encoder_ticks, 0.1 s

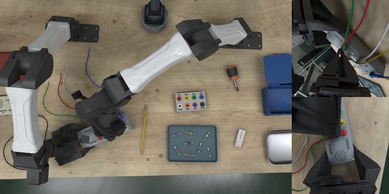R joints -3 45 78 71 62 61, 441 -205 19, -18 48 -86, 92 38 2, 65. L joints 57 47 62 40 120 94, 424 -171 53, 66 -10 -74, -50 67 -54, 6. Camera 453 -12 1000, -16 -1 -99, -5 100 0
2015,2554,2931,2860,2751,2741,65,2694,2587,2751,2501,3411,3112,6

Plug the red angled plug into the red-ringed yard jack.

2013,2550,2940,2852,2747,2746,55,2694,2585,2751,2498,3411,3112,16
